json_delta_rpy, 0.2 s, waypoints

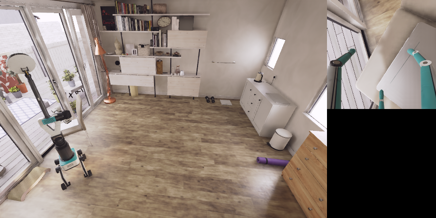R 818 -99 581, 26 -1 -96, -96 2 -26, 175, tips 0 -96 200, 83 48 200, -83 48 200. Base. Camera -2069 -313 2214, 68 -50 -54, -59 -80 0

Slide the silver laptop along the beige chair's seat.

{"arm": {"position": {"x": 35.3, "y": -3.8, "z": -27.2}, "rotation": {"roll": 0.2, "pitch": 0.9, "yaw": -0.4}, "thumb": {"thumb_x": 0.0, "thumb_y": 0.1, "thumb_z": 0.0}, "index": {"index_x": -0.1, "index_y": -0.1, "index_z": 0.0}, "middle": {"middle_x": 0.1, "middle_y": -0.1, "middle_z": 0.0}}, "base": {"forward": -0.1, "left": 0.0, "turn_left": 0.0}}
